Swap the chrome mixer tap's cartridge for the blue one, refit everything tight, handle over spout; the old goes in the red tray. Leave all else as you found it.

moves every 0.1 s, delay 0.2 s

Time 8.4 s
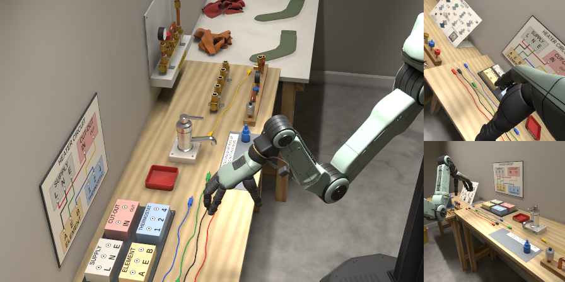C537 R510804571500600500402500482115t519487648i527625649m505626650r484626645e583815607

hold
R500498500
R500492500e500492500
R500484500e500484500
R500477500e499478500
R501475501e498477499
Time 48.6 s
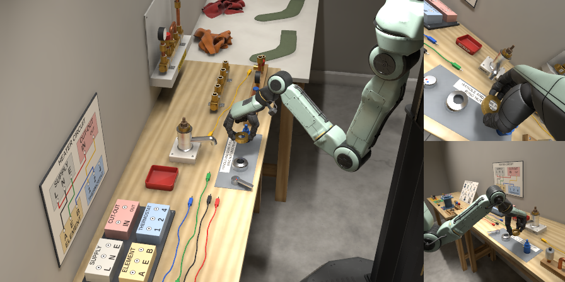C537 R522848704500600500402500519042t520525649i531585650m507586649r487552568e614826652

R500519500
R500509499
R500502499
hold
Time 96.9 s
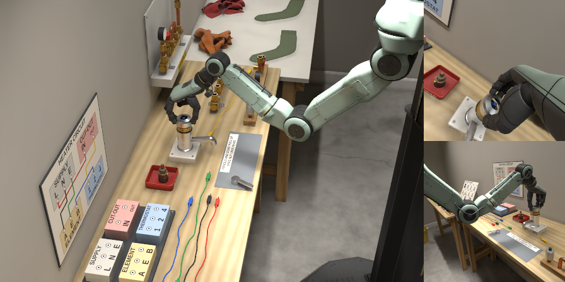C537 R469825706500600500402500520048t520522649i531588650m508590650r487551567e569805670

hold
R500502499
R500504499
R500505500
R500505500
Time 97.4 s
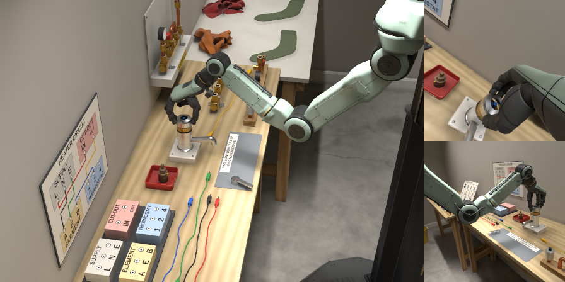C537 R469826705500600500402500520048t520522649i531588650m508590650r487551567e569805670

R500506500
R500506500
R500505500
R500505500
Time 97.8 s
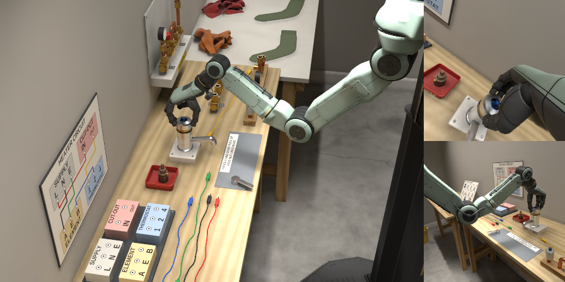C537 R469828706500600500402500520048t520522649i531588650m508590650r487551567e570806670

R501505499
R501505499
R500505500
R500508500
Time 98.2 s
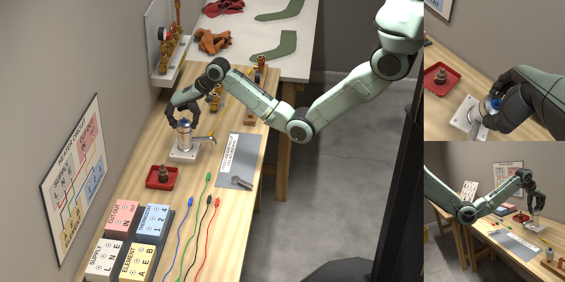C537 R469830706500600500402500521048t519522649i531588650m508590650r487551567e571807669

R500510500
R500512500
R500515500
R500517500
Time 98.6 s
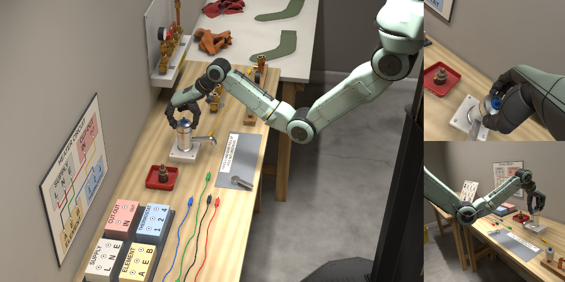C537 R469830706499600500402499520048t519522648i531588650m508590649r487551567e571807669

R500519500
R500520499
R500522499
R497502501500500500500
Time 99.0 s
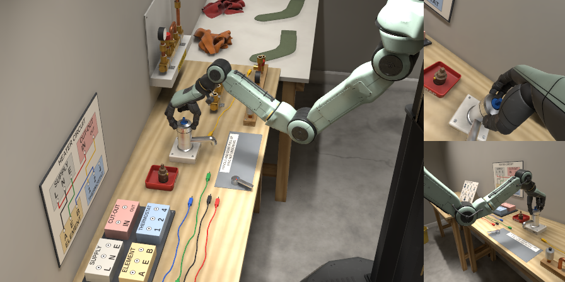C537 R469831706498600501402498521048t519521648i531588650m508589649r487551567e571807669

hold
hold
Ri498483495m499482494
hold
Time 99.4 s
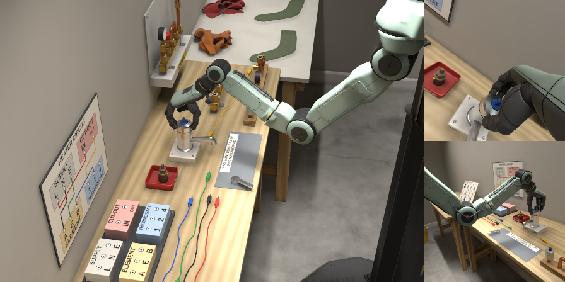C537 R468831706498600501402498521048t519519648i531586650m508587649r487551567e571807669

hold
R499500501
R499498501
hold
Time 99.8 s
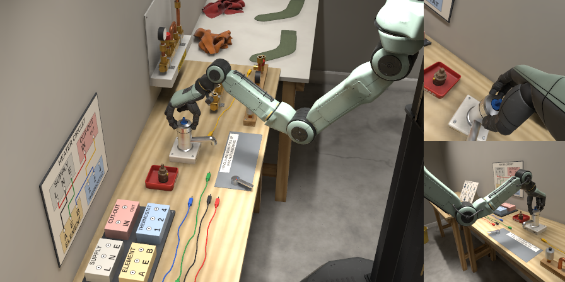C537 R468831706498600501402498520048t519520648i531586649m507588649r487551567e571807669

hold
R500500500500500500500
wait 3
R499499501t502528495i499489498m500489497
R499498501500499500500t500505500i500498500m500498500
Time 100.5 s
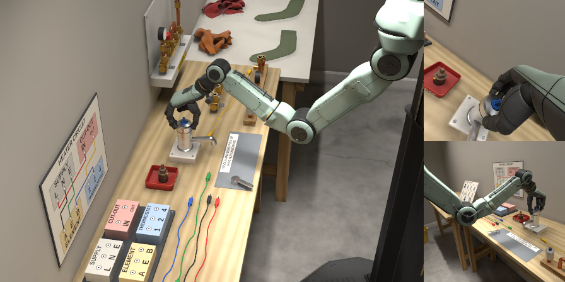C537 R468831706499600501402499520048t519520648i531586649m507588649r487551567e571807669

Rt500499500i500501500m500501500
R499499501500499500500
Ri500501500m500501500
R500499500500499500500t499501500i500501500m500501500
Rt499498499i500504500m500504500
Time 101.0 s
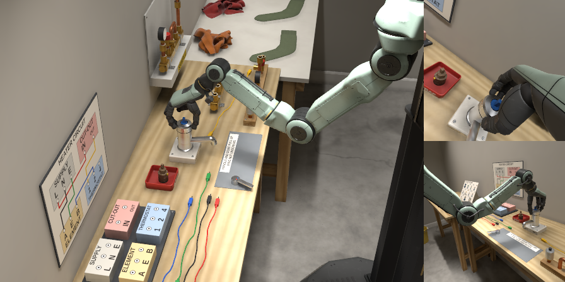C537 R468831706499600501402499519053t520516649i531587649m507589649r487551567e570806669

R500499500500499500500t499496499i500508500m500508500r500498505
R500493500t500494499i500510500m501510500r500497507
R500486500500499500500t500497500m501506500r500497508
R500474500500498499500i499504500r500499507
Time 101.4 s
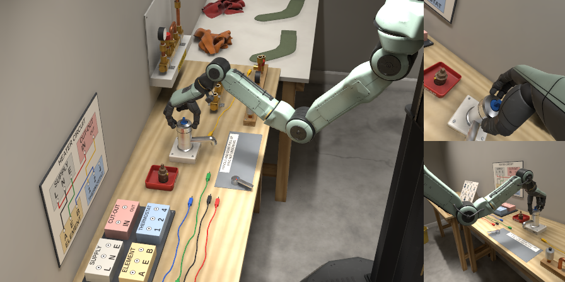C537 R468830706499600501402499518059t519514648i531592650m507593650r487551568e570806670

R502465498499497499500t500501501r500500505
R510467491499495499500
R520479482500492499500r500500502
R528495474500490499500
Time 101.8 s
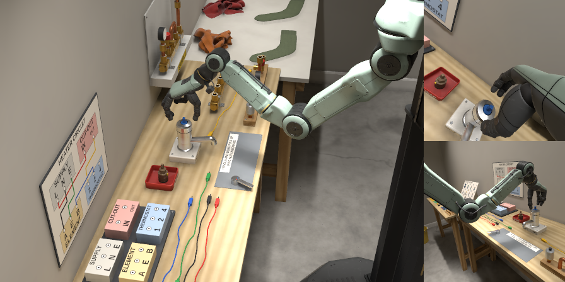C537 R469817705499600500401499514069t519511648i530599650m508599649r487548578e567803672

R534509469499489499500
R536515467499489499500
R535516468500489499500
R535516468500489499500
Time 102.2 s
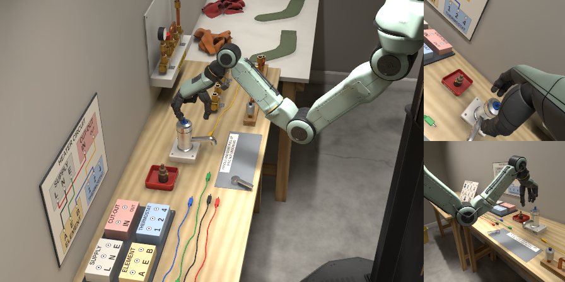C537 R482816693500600500400500499068t519512649i530599650m508599649r487548580e576811667

R535516467499489499500
R536517467499488499500
R535517467499488499500
R533522469499488499500
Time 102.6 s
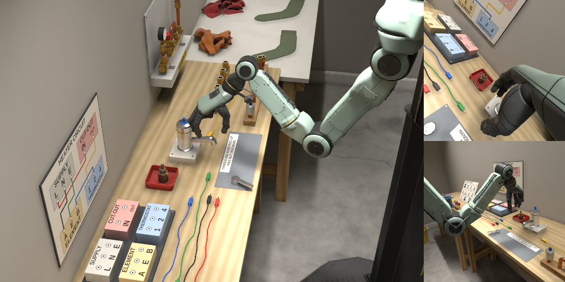C537 R497823679499600501402500482068t519512649i530599650m508599649r487548580e590819659

R530529473499487499500
R523536479499488499500
R515541486499490500500
R507536493500493500500
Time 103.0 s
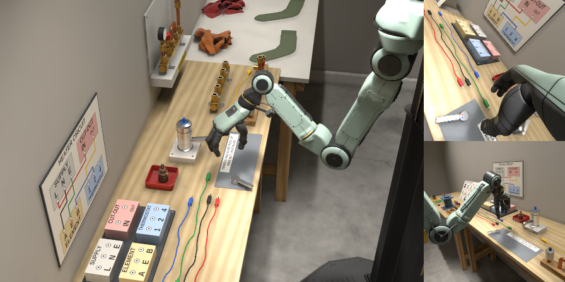C537 R511834667500600500407500464068t519512649i530599650m508599649r487548580e604824652

R503526498500495500500
R501513499
R500504500
hold
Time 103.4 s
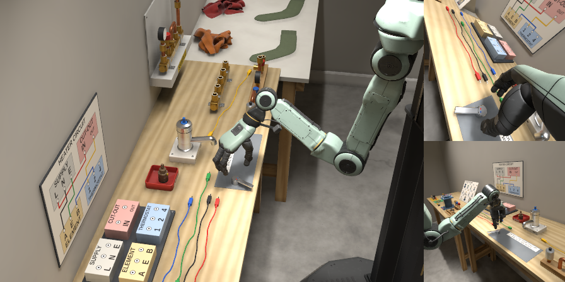C537 R514847664500600500411500455068t519512649i530599650m508599649r487548580e610826649

hold
R501515499500501500500t500502500i500498500m500499500
R501529499500502500500t500505500i500495500m500495500
R501528499t500509500i500491500m500492500
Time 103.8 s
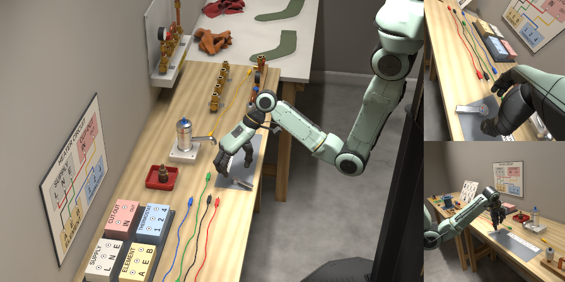C537 R514850664500600500411500455068t519512649i530599650m508599649r487548580e611826649

R501520499t500510500i500495500m500495500
R500510500500500500500t500504500i500496500m500495500
R500503500t500503500i500497500m500496500
Rt501502500i500498500m500498500
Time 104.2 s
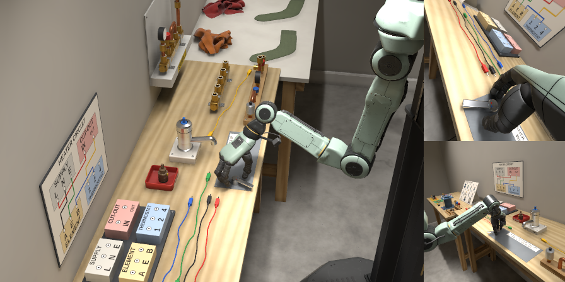C537 R514859664500600500410500456051t519522649i530592650m508592650r487548580e614826647

Rt501515497i500492499m500494498r500501497
Rt500501500i500498500m500498500r500501500
Rt500501501i500497501m500496501r500500501
Rt500499501i500497500m500498501
